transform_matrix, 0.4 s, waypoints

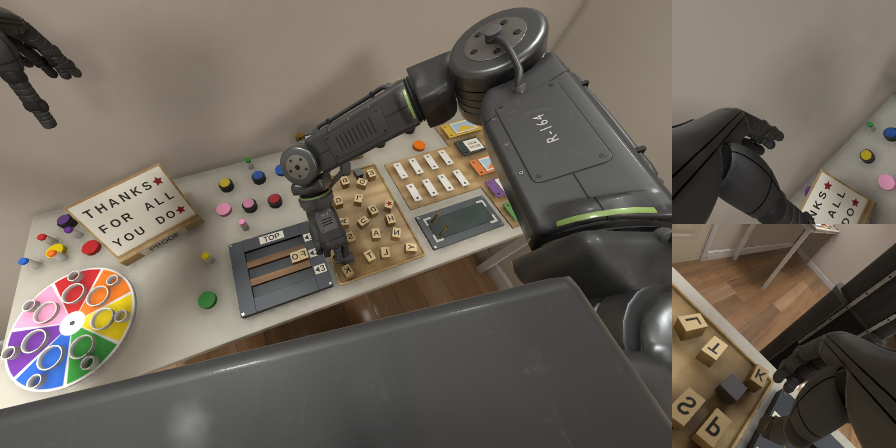R 338 -59 80, -1 0 -100, -98 -21 1, 31, tips 13 17 104, 20 62 105, 5 61 106, -8 35 54, -18 33 49. L 482 260 393, 0 0 -100, -100 0 0, 81, tips 13 10 103, 18 -89 104, 3 -90 105, -11 -90 102, -24 -88 86. Base. Head -13 61. Camera 117 -13 597, 47 -10 -88, -22 -98 0
right matrix: 0.208 -0.978 -0.013 0.338 -0.978 -0.208 0.003 -0.059 -0.006 0.012 -1.000 0.080; gripper: 0.031; thumb: 0.013 0.017 0.104; index: 0.020 0.062 0.105; middle: 0.005 0.061 0.106; ring: -0.008 0.035 0.054; little: -0.018 0.033 0.049
left matrix: 0.000 -1.000 -0.003 0.482 -1.000 0.000 -0.001 0.260 0.001 0.003 -1.000 0.393; gripper: 0.081; thumb: 0.013 0.010 0.103; index: 0.018 -0.089 0.104; middle: 0.003 -0.090 0.105; ring: -0.011 -0.090 0.102; little: -0.024 -0.088 0.086
base: 0.000 0.000 0.000
head: -0.218 1.070

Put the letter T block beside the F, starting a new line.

right matrix: 0.283 -0.959 -0.001 0.322 -0.959 -0.283 0.002 -0.136 -0.002 0.000 -1.000 0.056; gripper: 0.032; index: 0.020 0.061 0.105; ring: -0.008 0.035 0.055; little: -0.018 0.033 0.050
left matrix: 0.000 -1.000 -0.001 0.482 -1.000 0.000 0.000 0.260 0.000 0.001 -1.000 0.393
